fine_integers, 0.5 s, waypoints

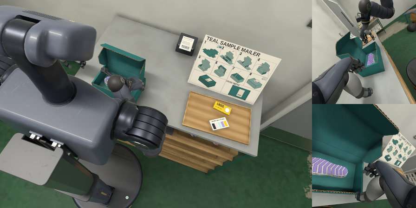R 378 -54 942, 0 1 -100, 91 -41 -1, 63, tips 15 8 125, 21 86 126, 4 86 126, -12 86 122, -28 88 110. L 398 270 960, 6 -27 -96, -23 93 -28, 60, tips 15 -9 125, 21 -84 125, 4 -84 125, -13 -85 121, -28 -87 109. Base. Camera -129 -268 1856, 46 7 -88, 32 -94 10
37821,-5409,94240,-26275,-17077,-42,6280,1487,813,12453,2072,8582,12561,434,8604,12589,-1247,8570,12152,-2778,8795,10961,39827,27035,95957,-3645,30577,-4303,6026,1520,-899,12468,2119,-8418,12490,352,-8433,12530,-1250,-8535,12144,-2782,-8737,10925,0,0,0

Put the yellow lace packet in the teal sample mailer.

37483,-24885,94090,-28623,-12837,57,6262,1481,843,12453,2068,8675,12554,436,8612,12591,-1245,8587,12153,-2755,8714,10948,39805,27065,95976,-3644,30573,-4299,6033,1547,-949,12461,2120,-8404,12490,353,-8448,12531,-1249,-8551,12146,-2749,-8723,10919,-5,0,2
